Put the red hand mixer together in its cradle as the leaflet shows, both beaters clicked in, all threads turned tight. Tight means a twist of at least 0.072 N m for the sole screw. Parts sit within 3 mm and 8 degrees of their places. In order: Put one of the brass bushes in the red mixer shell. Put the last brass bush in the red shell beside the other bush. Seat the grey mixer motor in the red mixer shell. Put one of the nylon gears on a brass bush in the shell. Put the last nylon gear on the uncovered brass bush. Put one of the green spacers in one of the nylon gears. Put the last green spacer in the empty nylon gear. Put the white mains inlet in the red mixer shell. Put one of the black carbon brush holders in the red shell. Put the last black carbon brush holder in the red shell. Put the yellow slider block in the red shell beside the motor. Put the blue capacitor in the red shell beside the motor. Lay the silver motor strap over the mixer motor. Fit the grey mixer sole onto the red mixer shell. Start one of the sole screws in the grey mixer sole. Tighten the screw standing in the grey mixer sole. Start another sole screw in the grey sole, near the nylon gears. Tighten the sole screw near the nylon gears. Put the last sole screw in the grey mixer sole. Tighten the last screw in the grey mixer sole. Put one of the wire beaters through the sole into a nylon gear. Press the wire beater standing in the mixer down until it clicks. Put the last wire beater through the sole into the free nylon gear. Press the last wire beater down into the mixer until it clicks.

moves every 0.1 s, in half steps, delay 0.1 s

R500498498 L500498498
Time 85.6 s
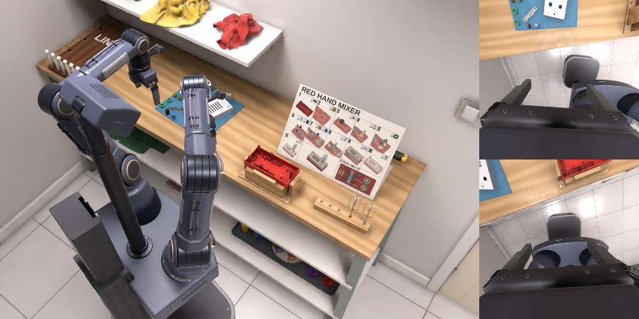C552 R461792501500600499566500425110e470734423 L411791554500600500566500425110e364736491

B502500495
B506498483
R500500498 L500500498 B512497467
B518495453
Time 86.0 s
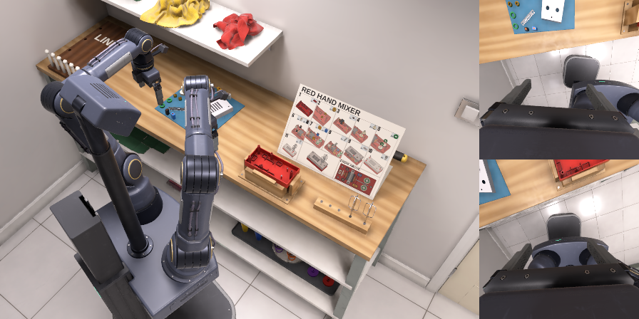C552 R466792500500600499562499422110e471734422 L418791555500600500562500421110e369736495

B523494442
B525493435
B525493432
B525492432
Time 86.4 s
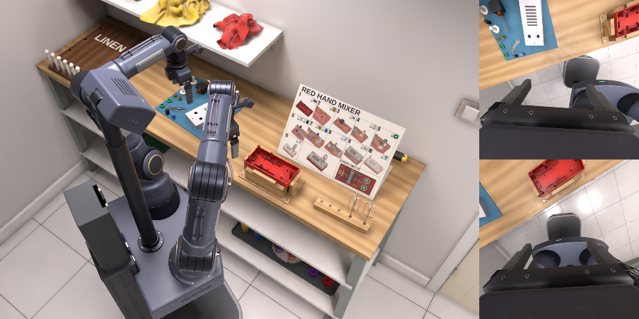C552 R487792493500600499546499411110e476734415 L450791556500600500545500411110e390736507

B522493441
B518495451
B514496462
B507498479
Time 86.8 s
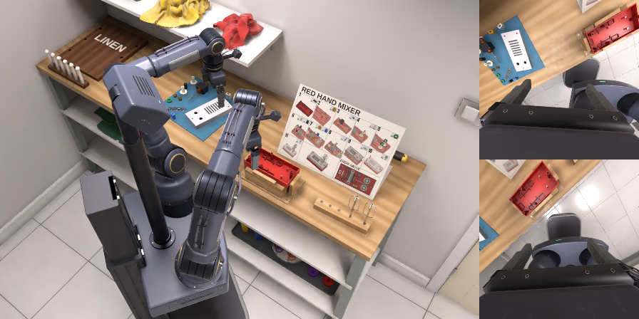C552 R501792484500600499533500406110e479734410 L474791552500600500532500405110e405736512

hold
hold
hold
hold
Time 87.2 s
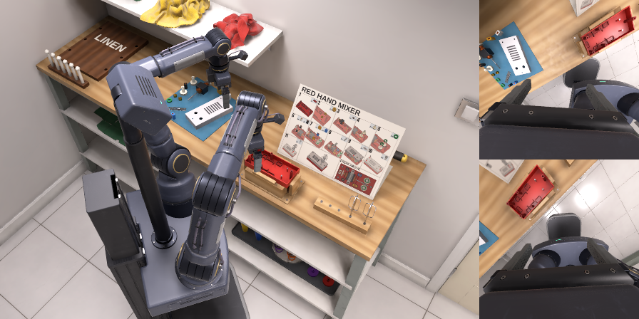C552 R502792483500600499531500405110e479734408 L477791551500600500530500405110e409736513

hold
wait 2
R498500498 L498500498
R498508498e500508500 L498506498e500508500
R498518498e500520500 L498516498e500520500
